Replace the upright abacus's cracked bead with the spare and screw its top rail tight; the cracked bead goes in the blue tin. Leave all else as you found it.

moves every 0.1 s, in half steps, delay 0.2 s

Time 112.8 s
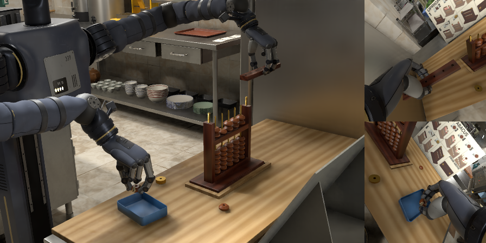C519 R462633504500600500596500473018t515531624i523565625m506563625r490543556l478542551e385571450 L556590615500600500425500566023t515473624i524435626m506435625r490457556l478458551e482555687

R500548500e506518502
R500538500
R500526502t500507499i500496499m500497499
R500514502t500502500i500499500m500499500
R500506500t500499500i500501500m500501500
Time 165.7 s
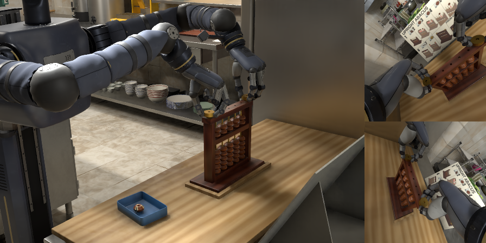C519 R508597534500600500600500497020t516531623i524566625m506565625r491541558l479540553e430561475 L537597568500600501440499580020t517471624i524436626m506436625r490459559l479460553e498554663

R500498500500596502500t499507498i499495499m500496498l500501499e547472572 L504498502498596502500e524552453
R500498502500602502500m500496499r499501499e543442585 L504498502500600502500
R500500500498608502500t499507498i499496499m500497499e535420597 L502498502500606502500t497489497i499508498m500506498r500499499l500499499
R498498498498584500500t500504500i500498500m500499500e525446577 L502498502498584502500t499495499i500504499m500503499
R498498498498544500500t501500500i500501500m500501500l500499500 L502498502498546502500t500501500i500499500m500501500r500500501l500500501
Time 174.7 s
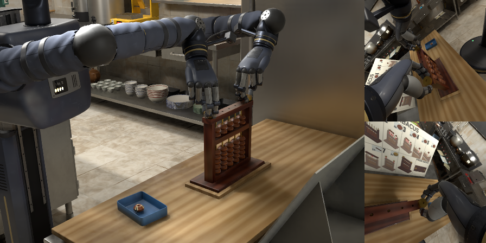C519 R508597534501600500519500402025t511526623i524567625m506565624r490542556l478542551e445547504 L538597568500600500563500578025t517473624i525433626m507433626r490459557l478460551e505563642

Rt502498501m500503501r500499506l500499503 Lt499502500i499497499m500497499l501501506
R500500502500484500500t502499500r500499505l501498505e494490490 L498498500500484500500i500501500m499500500r500500505
R500500500500448502500t502500500m500502501l500500503 L498500502502448500500r500500504
R498500498500418502500t501509500i500492500m500493501r500500505l501499505 L498500502502418500500t499492500i500506500m500507500r500500504l500500503
R496500498500408500500t501512500i500488500m500489500e457496423 L496498500500408500500t500489500i500511500m500512500
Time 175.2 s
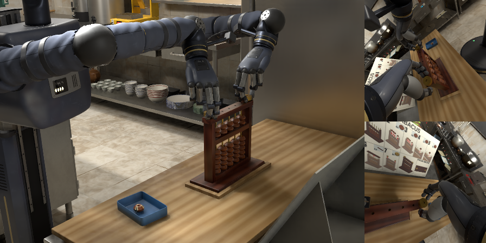C519 R509597535500600500524500403034t514522624i524571625m506571625r490541561l478540555e445547503 L538597568500600500559500580036t516478624i524427625m507427625r490460562l479461557e505563643

R496500498502422498500t501506500i500494500m500494500 L498498498498422500500t500489500i500511500m500512500
R498500500502454498500t501504499i499498499m500499499 L500498500498454498500t500501500i500499500m500499500
R500500502500480500500t500512496i498494497m500498498r500500497l500500497 L500500502498480500500t502494498i499499499m500500498r500499499l500500499
Rt501519493i498490496m500494496 L500500502498492500500t503488496i498501499m500502497r500500497l501500497
R500498502500514500500t500517494m500494497l501500497 L500500500500510500500t502494498i499501499m500501498
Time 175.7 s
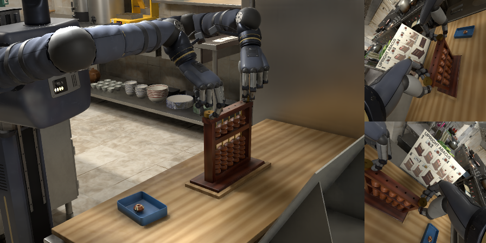C519 R508597534500600500577500437022t516528625i525566626m506564626r490541566l479539560e437546487 L538597568500600500499500600022t514472625i525435626m506435627r490460566l479461560e501562659

R502498500502546500500t501518494i499488497m500492497r500500497l501501498 L500500498500534500500t501492498i499506499m500505499r500500497l501499497
R502498500502570500500t501517495l501501498e532492557 L500500498500552500500t501491498i500507499m500506499r500500497l501499497
R502498502500574500500t504517495r499500497l500500498 L502500500500556500500t500488497i500508498r500500497
R502498500498568500500i498491497r499500497l500500498e530492563 L500500500500550500500r500500497l500500498
R502498500498560500500t510519494l500500498 L498500500500542500500t499487496i499510497r500500497l500500498
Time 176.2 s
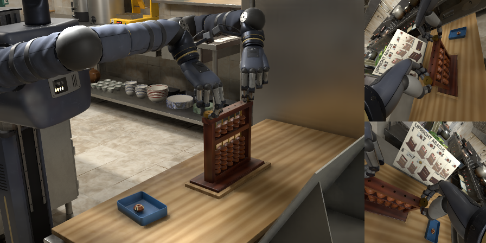C519 R509598534500600501560501420020t511530623i525564625m506565624r491541561l479540555e440546493 L538597568500600500516500599021t516470624i523433625m506436624r490460562l479460556e502563656

R500498500498544500500r500501497l500501498 L498500500500532500500t498485495m500505498l500500498
R502498500500522500500 L500500498t498482494i498510497m500506497r500499498l500499498
R502498500t512518495l500501498
L498498500500502500500t497483494m500505498l500499499
Rt513519494i498491497r500501499l500501499 Lt500483495r499499499l500499499
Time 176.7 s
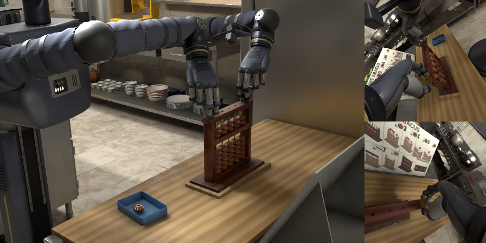C519 R509597535500600500519500402018t509531623i525564625m506564624r490541558l479541553e445546505 L539597568500600500547500588020t517470624i524433625m506437624r490460558l479460553e505564647

hold
Rt514519494r500502499
Rt508511498i498495499m500496499r500501500 Lt501491497i499506498m500503499
Rt500501500i500499500m500499500r500499500 Lt500499500i500501500m500501500
R502496500t499499500i500501500m500501500 L498496500t500501500i500499500m500499500r501500500
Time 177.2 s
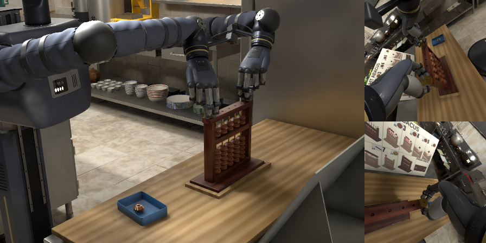C519 R509597535500600500518500402019t509530623i525564625m506564624r490542556l478542551e445546505 L539597568500600500548500588018t513469624i523433625m506438624r490459557l478458551e505564647

Rt500498500i500502500m500503500 Lt500502500i500497500m500497500
Rt501497500i500504500m500504500 Lt500503500i500496500m500496500
Rt502493500i500507500m500507500r500499502l500499501 Lt501508500i500493500m500491500r500501502l500501501
R500492500t504489500i500509500m500510500r500499506l501497503 L500492500t501511500i500493500m500490500r499500504l500501503
R500478498t505491500m500507500r500500505l500499504 L500474500t502509500i500496500r499501504l500501503e502480494
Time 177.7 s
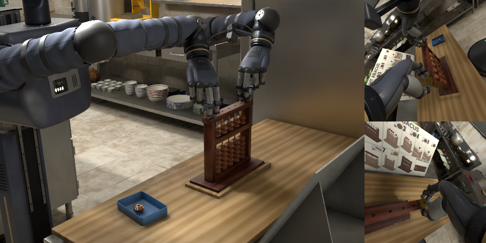C519 R509597535500600500518500402024t508528624i525566625m506566625r490541556l478542551e445546505 L538597568500600500548500588023t513472624i523431625m506435624r491459557l478458551e505564647

R498464498500498500500i499504500r500500503l501498505 L500460502502494500500m501495501r500501506l501502506
R492454498500494500500t503499500i499502500m500501500r500500502 L500452508502484500500l500501503
R480450497500484500500r500500502l500500502e475458481 L501454516500470500500r500500504l500500503
R464448491500466500500r500500502l500500502e455436460 L501460526500452498500l500500502
R450448488500452500500r500500502e436424446 L499466534500440498500r500500502
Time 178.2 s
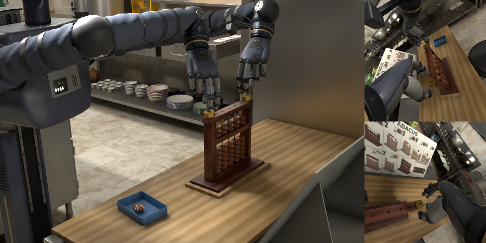C519 R508590534500600500520500402044t514517624i524576625m506576625r490540562l479539557e444542505 L539589568500600500543500590043t515482624i524424625m506424625r490460563l479461557e504560647

R441448486500446500500r500500502l500500502e428438436 L499468534500436500500r500500501
R441446486500444500500r500500502e430462432 L499470532500436500500i500499500l501500501
R445448486500448500500e434478434 L501472528500436500500
R453454486500458502500l501500501e444486446 L503470528500436500500l500500501
R464466489502472502500e459492463 L501470530500436500500
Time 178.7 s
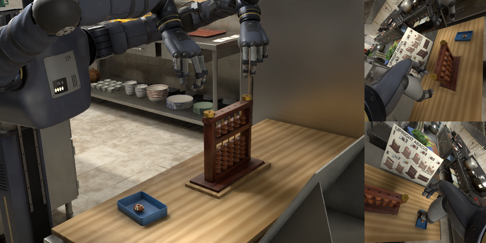C519 R496576531500600500559500419044t515517624i524576625m506576625r490540565l478539559e428527490 L539580577500600501491499600044t515483624i524424625m507424625r490460566l479461559e498555663

R476478495502486500500 L501468530500438500500
R490490498500496500500 L503468532500440500500
L503470532500448500500
L501476528500464500500
L501482520500480500500
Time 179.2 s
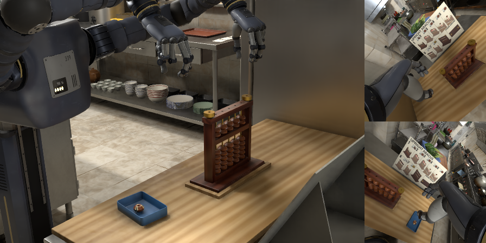C519 R487568529501600500576500435044t515517624i524576625m506576625r490540566l479539560e419524481 L539573584500600500442500581044t515483624i524423625m507424625r490460566l478461560e493550672

hold
hold
hold
hold
hold
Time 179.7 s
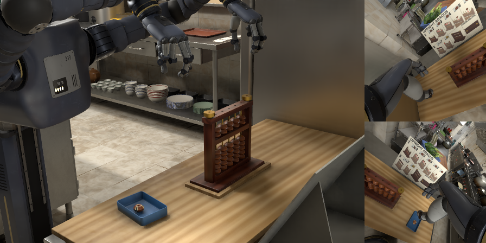C519 R487568529500600500576500435044t515517624i524576625m506576625r490540566l479539560e419524481 L539568589500600500424500565044t515483624i524423625m507424625r490460566l478461560e491549674

hold
L500500500
hold
hold
hold
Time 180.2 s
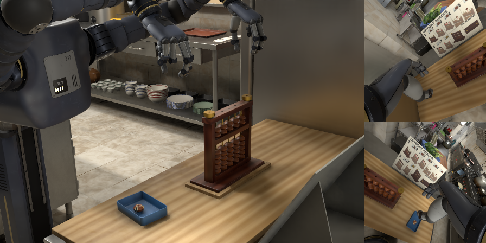C519 R487568529500600500576500435044t515517624i524576625m506576625r490540566l479539560e419524481 L539568589500600500424500565044t515483624i524423625m507424625r490460566l478461560e491549674

hold
hold
hold
hold
hold
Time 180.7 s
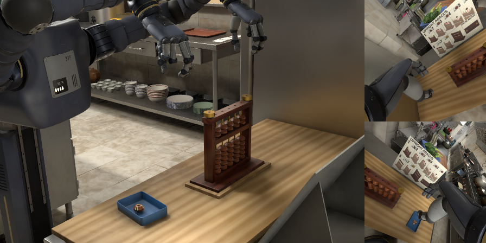C519 R487568529500600500576500435044t515517624i524576625m506576625r490540566l479539560e419524481 L539568589500600500424500565044t515483624i524423625m507424625r490460566l478461560e491549674

done
